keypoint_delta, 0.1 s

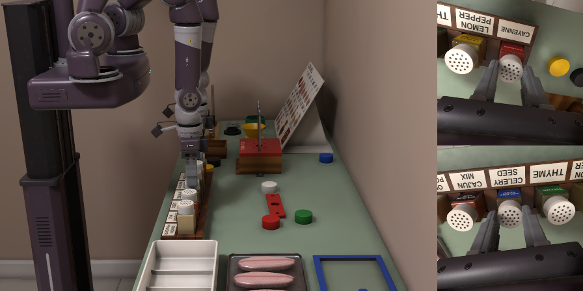R -88 535 1380, 0 100 0, -5 0 100, 37. L -77 535 1598, 0 100 0, 2 0 100, 37. Base. Camera 649, -1 31 95, 100 3 0

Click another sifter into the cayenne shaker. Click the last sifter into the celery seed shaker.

R500498500499501510500501490 L500499499500500491500501511 B500500500
